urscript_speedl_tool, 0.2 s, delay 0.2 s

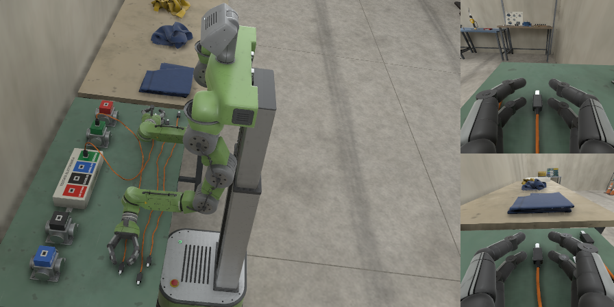R -214 1461 1829, 4 31 95, 100 0 -4, 36, tips 18 -26 146, 18 26 147, -18 26 147, -18 -26 146. L -227 1460 943, -3 30 -95, -100 0 3, 36, tips 18 26 146, 18 -26 146, -18 -26 146, -18 26 147. Base. Camera 1502, 8 68 73, 99 -12 0

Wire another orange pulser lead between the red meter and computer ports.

speedl(in_tool([-0.008, 0.001, 0.000, -0.01, 0.01, 0.00]), a=5) # right
rq_move(183) # right
set_thumb([0.000, 0.000, 0.000]) # right
set_index([0.000, 0.000, 0.000]) # right
set_middle([0.000, 0.000, 0.000]) # right
set_ring([0.000, 0.000, 0.000]) # right
speedl(in_tool([-0.008, -0.002, 0.002, 0.00, 0.00, 0.00]), a=5) # left
rq_move(182) # left
set_thumb([0.000, 0.000, 0.000]) # left
set_index([0.000, 0.000, 0.000]) # left
set_middle([0.000, 0.000, 0.000]) # left
set_ring([0.000, 0.000, 0.000]) # left
set_base([0.000, 0.000, 0.00])
